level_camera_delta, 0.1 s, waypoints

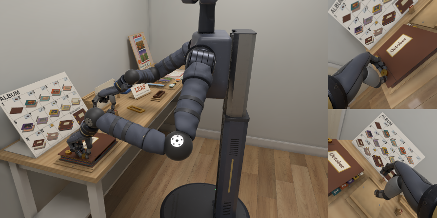R -302 512 1169, -24 97 0, -97 -24 0, 56, tips 15 11 124, 24 82 125, 6 82 125, -10 40 66, -21 39 60. L -327 582 883, 0 100 1, 87 0 -50, 15, tips 12 -29 124, 24 -59 125, 6 -60 125, -10 -41 57, -22 -41 52. Base. Camera 1436, 0 40 92, 100 1 0

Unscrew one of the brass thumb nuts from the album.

R500499500500499501501t500500500i500500500m500500500r500500499l500500499 L500500500500424500486t508472489i496514493m499514493r500500500l501501501 B500500500
